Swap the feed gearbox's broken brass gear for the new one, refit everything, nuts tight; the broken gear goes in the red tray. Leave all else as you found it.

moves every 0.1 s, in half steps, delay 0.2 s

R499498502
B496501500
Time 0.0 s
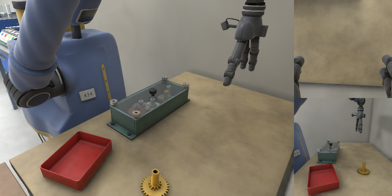C529 R576563409500600501567499574152t500408677i515590678m485590678e465471378

B485505500
B470510500
B457515500
B448518499
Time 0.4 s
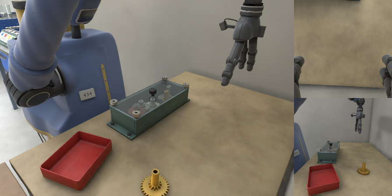C529 R575563410500600501567499574152t500408677i515590678m485590678e464471380

B445519499
B447518500
B455515500
B465512500
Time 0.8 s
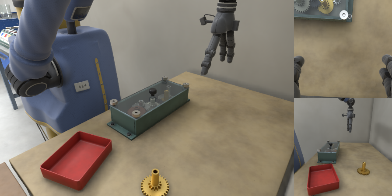C529 R562562432501600500567499574152t500408677i515590678m485590678e453471399

B480507500
hold
hold
hold
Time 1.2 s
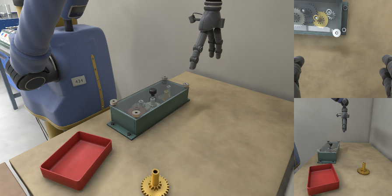C529 R557562444501600500567499574152t500408677i515590678m485590678e447472413

hold
hold
hold
hold
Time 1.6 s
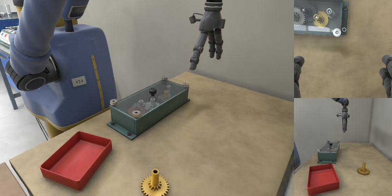C529 R557563443500600501567499574152t500408677i515590678m485590678e446472413

R481502515500512500500t500504500i500496500m500496500
R460506529500524500500t500512500i500488500m500488500e480494480
R447510536500530500500e470488481
R445510541500532500500t500510499i500490499m500490499e475494475
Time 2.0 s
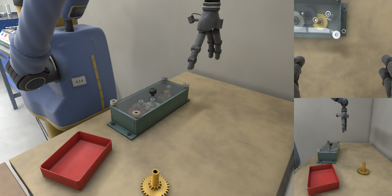C529 R554563445501600501571499570152t500411677i515587679m485587679e446472412

R447512541500534500500t500507499i500490499m500490499
R447514541500534500500t500506500i500489500m500489500
R446514539500532500500t500506500i500488500m500488500
R445512541501532502500t500507500i500487500m500487500e491508471
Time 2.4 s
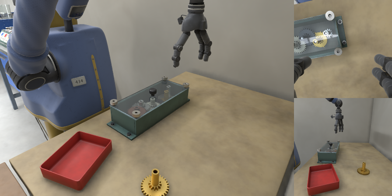C529 R543566453501600500586499551125t500424676i515572678m485572678e440470406

R445510541501534502500t500508500i500488500m500488500e480492493
R445512541501534502500t500508500i500488500m500488500e479488499
R447512541501534502500t500508500i500488500m500488500e489498488
R448514538501534502500t500509500i500488500m500488500
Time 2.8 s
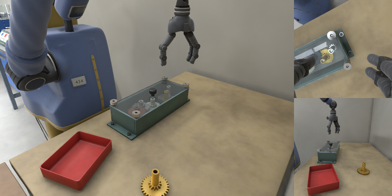C529 R531569460501600500596499529102t500433677i515557678m485557678e437471401

R455526534501534502500t500509500i500488500m500488500
R462538530500532500500t500510500i500488500m500488500
R476548521501530502500t500509500i500488500m500488500
R492546508501524502500t500511500i500490500m500490500
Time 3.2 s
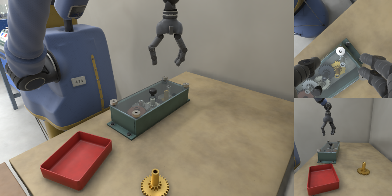C529 R521574468500600500600500504076t500444677i515543678m485543678e435471397

R499530502500514500500t500512500i500495500m500495500
R499510502500506500500t500512500i500497500m500497500e502506493
Rt500512500
Rt500503499i500496499m500496499
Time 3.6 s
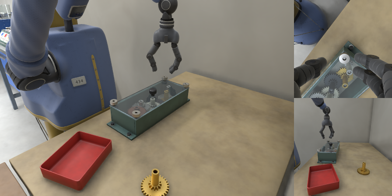C529 R519582469500600500599500490052t500457677i515532678m485532678e440477393

Rt500513496i500488497m500488497
Rt500504500i500498500m500498500
R501498504t500513497i500493498m500493498
R502496506t500497502i500506502m500506502
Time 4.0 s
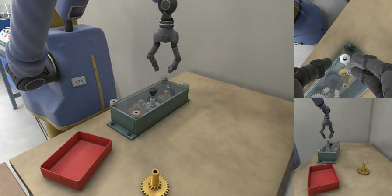C529 R519582469500600500599500489033t500469675i515525676m485525676e440477393

hold
Rt500494502
hold
hold
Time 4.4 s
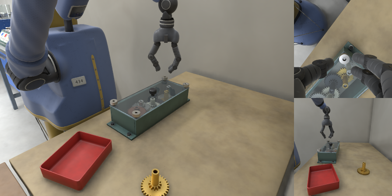C529 R519581470500600500599500490037t500469676i515529678m485529678e440477394

R501502502
R502504499
R503508497
R505508495
R503508497i500499500m500499500
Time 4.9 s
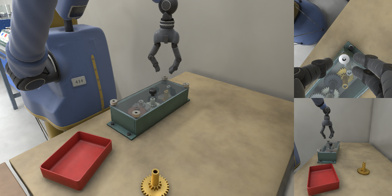C529 R520582469500600500599500490039t500468676i515530678m485530678e440477393

R502508499t500504499i500496499m500496499
R501508502t500501500i500499500m500499500
R501510504t500504499i500496499m500496499
R501510504t500500501i500499500m500499500
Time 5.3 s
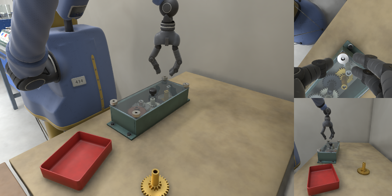C529 R520584468500600500599500490036t500470676i515528678m485528678e441478392

R499510502t500502500i500498500m500498500
R499510502t500500501i500500501m500500501
R499510502t500503500i500498500m500498500
R501510502t500501500i500501500m500501500
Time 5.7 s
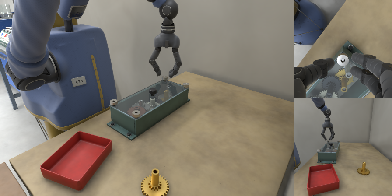C529 R520587468500600500599500490033t500471676i515526678m485526678e442479392

R501510502i500501500m500501500
R501512504t500499500i500501500m500501500
R499512504e503504497
R499510502
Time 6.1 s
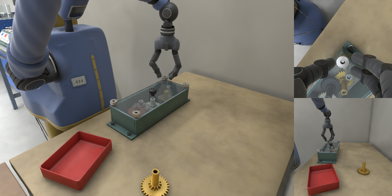C529 R520589468500600500599500490032t500473676i515527678m485527678e444481391

R499508502
R501510502
R501498502
hold
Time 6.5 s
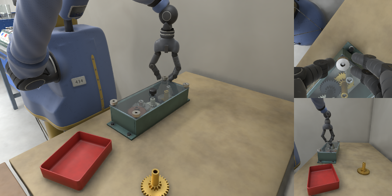C529 R520591468500600500599500489032t500472677i515527678m485526678e445481391

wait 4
Rt500501500i500499500m500499500
R499496502t500509500i500491500m500491500
R499494502t500502500i500499500m500499500
Rt500505499i500496499m500496499
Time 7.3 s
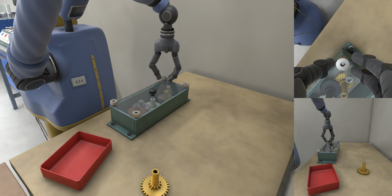C529 R520591468500600500599500490032t500472677i515527678m485527678e445481391

Rt500508497i500495498m500496498
Rt500511496i500493498m500493498
Ri500494498
R503496503500494500500t500514495i500492498m500492498
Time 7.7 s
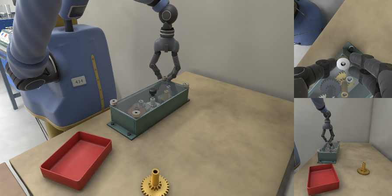C529 R520591468500600500599500490022t500477676i515521677m485521677e444481391

R502496501500460500500t500523490i500485494m500486495
R502496499500422500500t500529486i500481492m500482493e485482512
R504496499500402500500
R504496499500400500500t500529486i500481492m500483493e480474520
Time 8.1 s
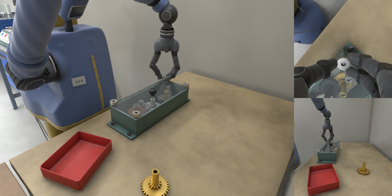C529 R520591468500600500600500500016t500478676i515517676m485517676e444481391

R506496498500398500500
R506496498500396500500i500480492e479472524
R506496498500396500500
R506496498500396500500e480474528
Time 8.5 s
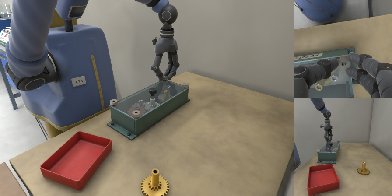C529 R520591468500600500575500566015t500479676i515517676m485516676e440476395

R508496498500394500500
R508496500500394500500e479474532
R508496500500394500500e480472536
R508496500500394500500e481472538
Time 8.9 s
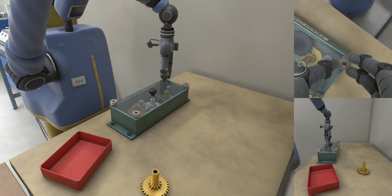C529 R520591468500600500510500599015t500480675i515518677m485517676e436470400

R507496502500396500500t500526487i500477491m500480492e483474538
R507496502499396498500
R507496502499394498500
R505496503499394498500e482476542
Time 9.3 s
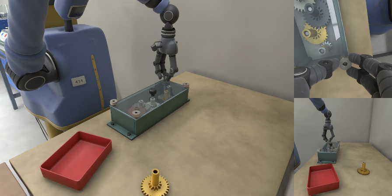C529 R521591468499600501447499585015t500482675i515520677m485518677e432465408

R505496503500394500500
R504496501499394498500e481476544
R504496501499394498500
R504496501499394498500e479478545
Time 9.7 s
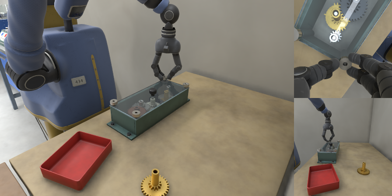C529 R521591468499600500401499516015t500482675i515520677m485519677e428460416

R504496501500392500500
R504496499502390499500t500524488i500476490m500478491e480480549
R504496499501390498500
R504496499501390498500t500526487i500479491m500479492
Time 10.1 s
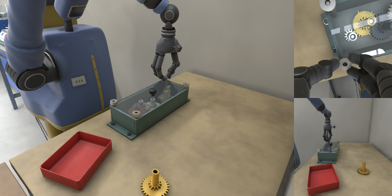C529 R521591469499600500418499443015t500482675i515519677m485519677e425456425

R504496499499390498500e483486548
R506496498500390500500e483486552
R506496498502390499500
R505496497502388499500e484488552
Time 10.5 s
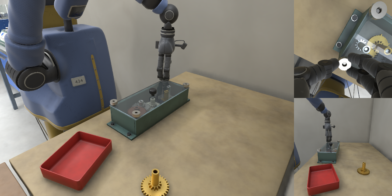C529 R520591469499600500483500401015t500481676i515518677m485518677e421452435

R505496497501388498500
R506496498499390498500t500528486m500483493
R506496498500414500500t500515494i500491497m500491497
R506496500500458500500t500501500i500501500m500501500
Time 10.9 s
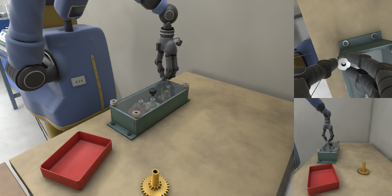C529 R520591469499600500558500419015t500479676i515517676m485516677e417450446

R506496500500512500500t500499500i500502500m500502500e510506450
R505496503499562498500t500499499i500503500m500504500e521516399
R505496503499594498500t500499499i500504500m500504500
R503496505499606498500t500500499i500504500
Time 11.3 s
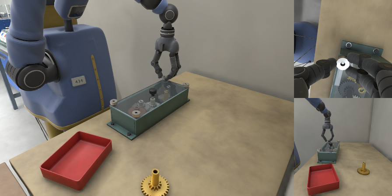C529 R520590468499600500581500441019t500476677i515518677m485517677e417450447

R502496508498610499500t500501499m500502500
R502498506498610501500e520518451
R503498503500608500500m500502500
R502498501500608500500e521520453
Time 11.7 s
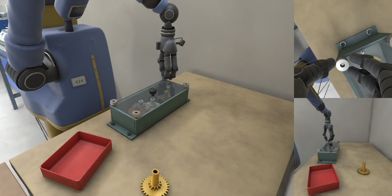C529 R521590469500600500522500403025t500474676i515522677m485521677e421453431

R502498501499608498500
R501500502498608499500
R501500502498608501500e524522459
R502500501500606500500
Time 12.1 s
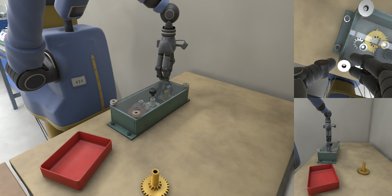C529 R521590468500600501447501415026t500474676i515522677m485524677e425457421

R502500501500604500500m500497499e521524461
R500498500500604500500
R501498502498604501500
R500498500498604501500m500495499e523524467
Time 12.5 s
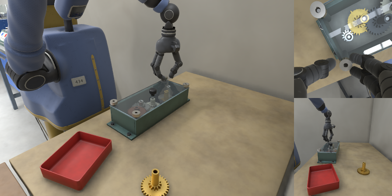C529 R522590468500600501403500477027t500474676i515522677m485525677e429462412

R501498502498602501500
R501498502499604498500e521524468
R501500502499604498500
R499500502498604501500m500496499
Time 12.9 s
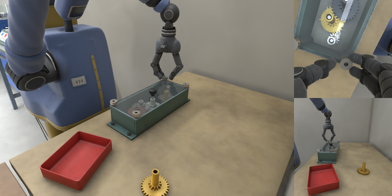C529 R521590467500600500409500541027t500474676i515523677m485524677e433467405

R499500502498604501500i500499500e522528474
R501498502500602500500
R499498502499604498500m500499500e516524475
R499500502498604501500i500498500m500502500
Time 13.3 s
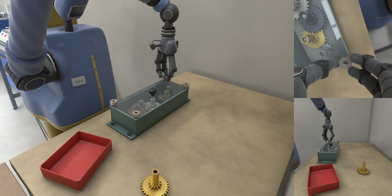C529 R521590467500600500470500596025t500474676i515523677m485521676e438473398

R497500505498604501500
R499500504500602500500e519528478
R499500504499602498500t500506501i500503501m500499502
R497500505498602499500t500508501
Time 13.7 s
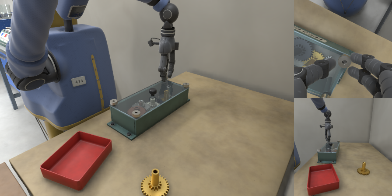C529 R521590467500600500544500590025t500474676i515523677m485521676e442478393

R497500505500588500500t500504501m500498501e519522485
R500500506500550500500t500498499m500495500
Rt500506497i500497499m500497499
Rt500517494i500489497m500491497
